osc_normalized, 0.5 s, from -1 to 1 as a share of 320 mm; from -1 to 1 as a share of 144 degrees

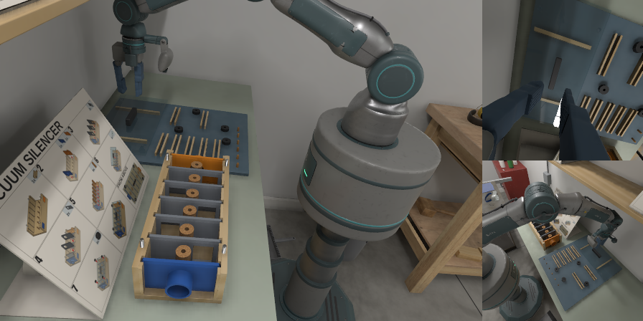R 751 -108 151, -1 1 -100, -99 -13 1, 34. Base. Camera 353 820 621, 2 -81 -58, -98 -12 14

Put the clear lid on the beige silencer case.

[0.037, -0.032, -0.157, 0.000, 0.000, 0.000, 0.25, 0.000, 0.000, 0.000]
